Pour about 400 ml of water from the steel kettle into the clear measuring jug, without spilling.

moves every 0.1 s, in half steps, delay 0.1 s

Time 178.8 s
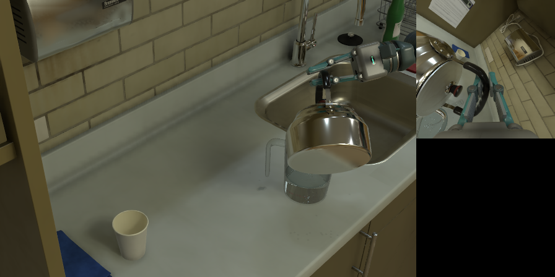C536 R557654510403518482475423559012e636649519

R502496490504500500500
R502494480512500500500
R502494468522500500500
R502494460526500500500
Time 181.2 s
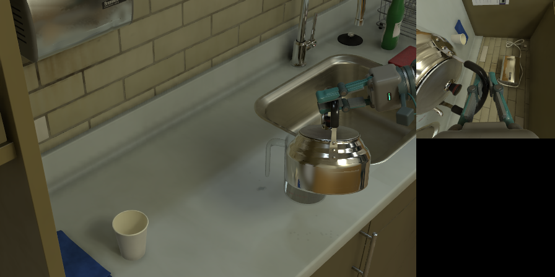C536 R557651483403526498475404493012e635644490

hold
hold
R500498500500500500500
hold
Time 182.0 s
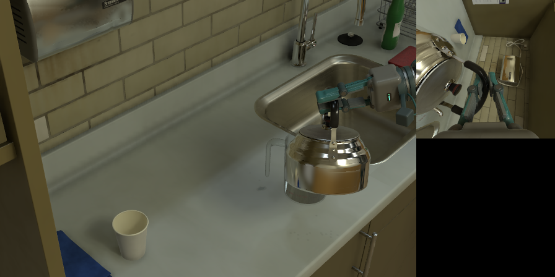C536 R557651483403526499475404493012e635644489

hold
hold
hold
hold
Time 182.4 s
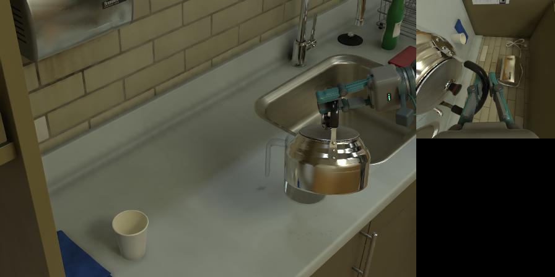C536 R557651483403526499475404493012e635644489

hold
hold
hold
hold
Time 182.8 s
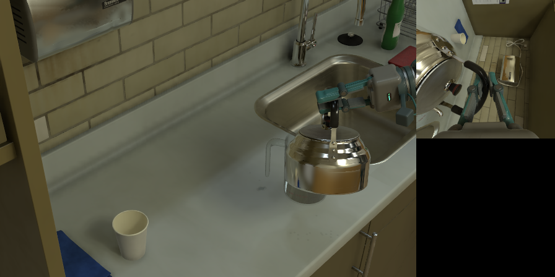C536 R557651483403526499475404493012e635644489

hold
hold
hold
hold
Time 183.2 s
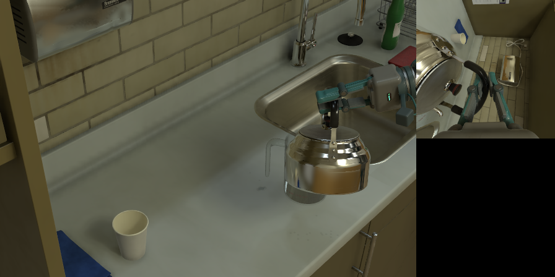C536 R557651483403526499475404493012e635644489

hold
hold
hold
hold
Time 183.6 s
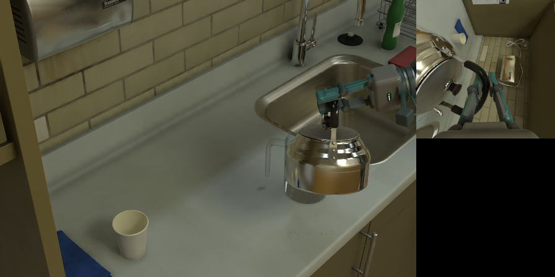C536 R557651483403526499475404493012e635644489

hold
hold
hold
hold
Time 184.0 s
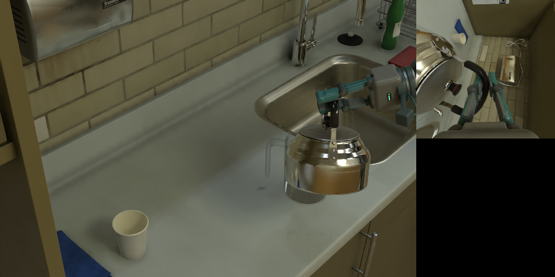C536 R557651483403526499475404493012e635644489

hold
hold
hold
hold
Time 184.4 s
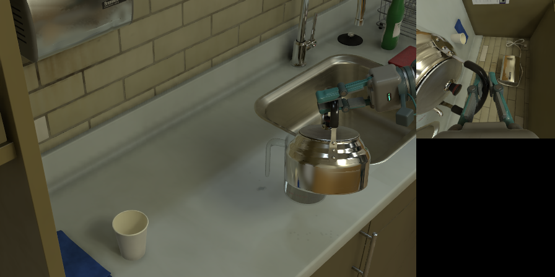C536 R557651483403526499475404493012e635644489

hold
hold
hold
hold
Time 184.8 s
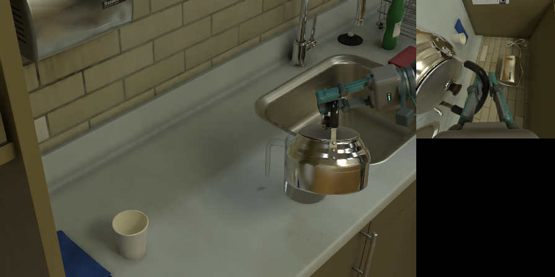C536 R557651483403526499475404493012e635644489

hold
hold
hold
hold
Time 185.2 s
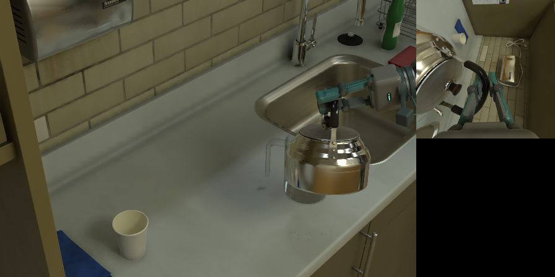C536 R557651483403526499475404493012e635644489

hold
hold
hold
hold
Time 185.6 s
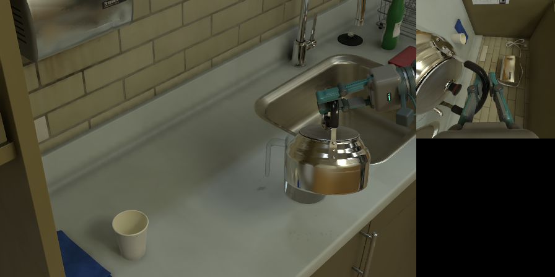C536 R557651483403526499475404493012e635644489

hold
hold
hold
hold
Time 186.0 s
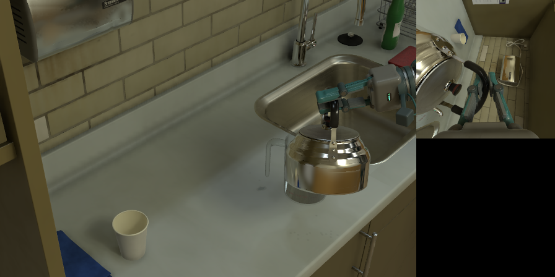C536 R557651483403526499475404493012e635644489

hold
hold
hold
hold
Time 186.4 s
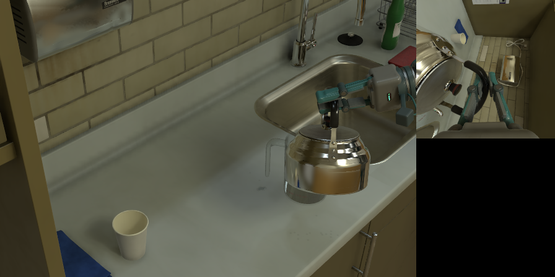C536 R557651483403526499475404493012e635644489

hold
hold
hold
hold
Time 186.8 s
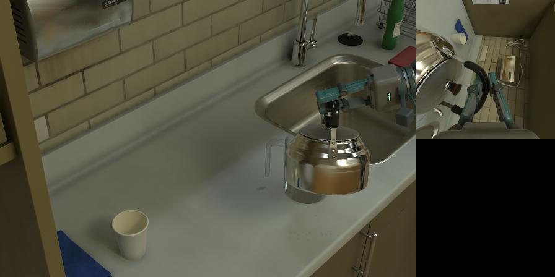C536 R557651483403526499475404493012e635644489

hold
hold
hold
hold
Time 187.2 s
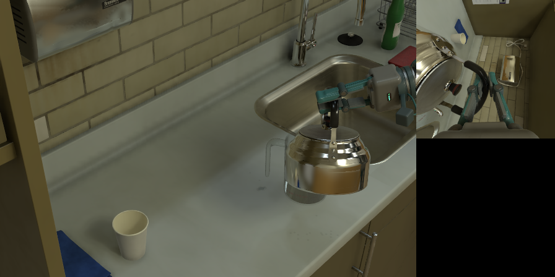C536 R557651483403526499475404493012e635644489

hold
hold
hold
hold
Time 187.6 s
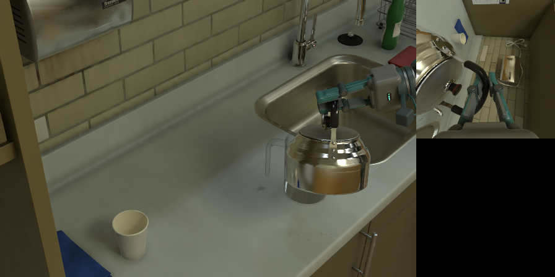C536 R557651483403526499475404493012e635644489

hold
hold
hold
hold
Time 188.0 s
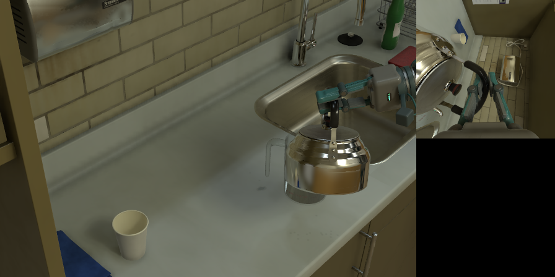C536 R557651483403526499475404493012e635644489

hold
hold
hold
hold
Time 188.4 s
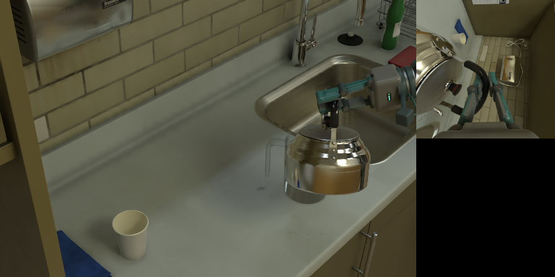C536 R557651483403526499475404493012e635644489

hold
R496500500
R486500502502498500500
R472502504
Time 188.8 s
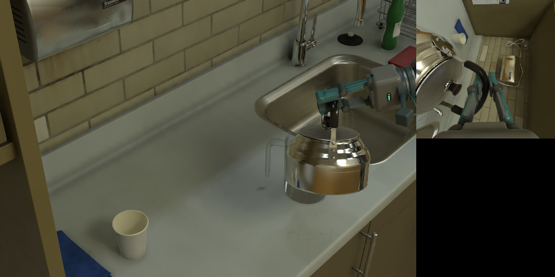C536 R556652483403525499475404492012e634644490

R456502509504496500500
R436504513506494500500
R418506515508494500500
R400506519510492500500
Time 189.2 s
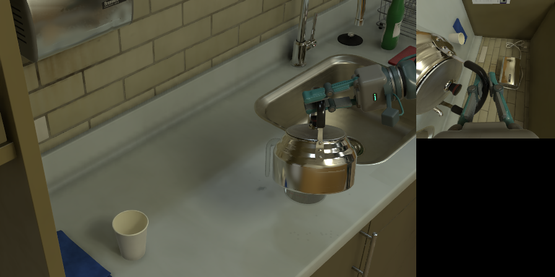C536 R548652484403525497475404489012e626645491

R386508521510490502500
R374508524512490502500
R368510524512488502500
R366508524512488502500
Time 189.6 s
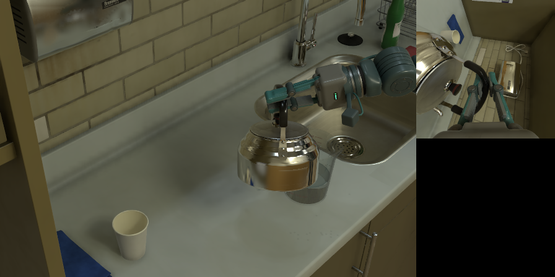C536 R529654487403524493477404482012e608646495

R366510526512488500500
R366510526512490500500
R366510526512490502500
R366510526512488502500
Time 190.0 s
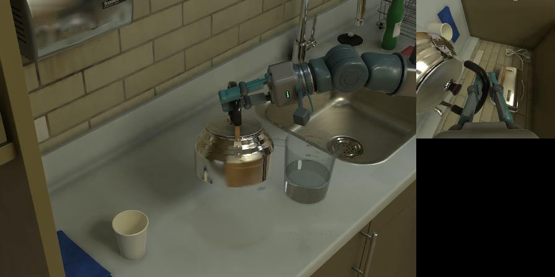C536 R507656491404524489479405475012e586647500

R368512524512488502500
R368518526512488502500
R372524524512490502500
R376534524512490502500
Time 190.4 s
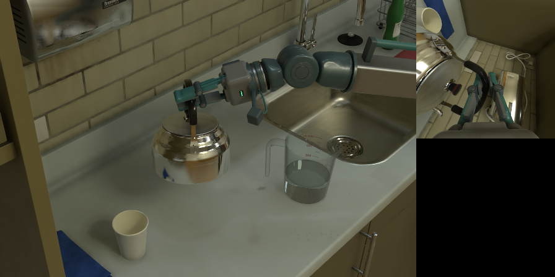C536 R486659494404524484482407468012e565649505

R378544524512490502500
R382554523512490502500
R386564521512490500500
R392574521512490500500
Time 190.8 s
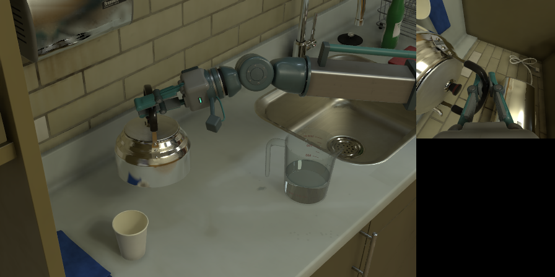C536 R467667498405524480485409462012e546656510

R396578521510490500500
R406582519510492502500
R416578517510494502500
R430576515508494502500
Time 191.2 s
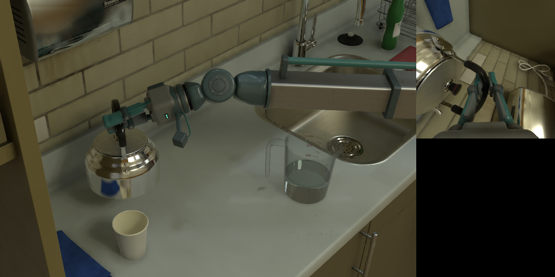C536 R451680501406524476488411457012e529667515

R442570513506496500500
R458564511506496500500
R470556506
R484546504
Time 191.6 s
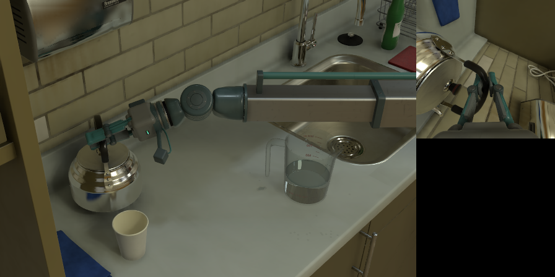C536 R443691502406525475489412454012e521677517

R494536502
R500524500
R502516500
R502510500
